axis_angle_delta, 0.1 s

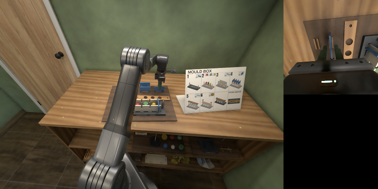R 419 -579 922, -1 0 -100, -83 56 1, 26. Base. Head -34 42. Camera -100 -50 1489, 61 -42 -67, -57 -82 0

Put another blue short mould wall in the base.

position: 0.0 0.1 0.0; rotation: -0.99 -0.12 0.00 0.6; gripper: 0.0
base: 0.0 0.0 0.0
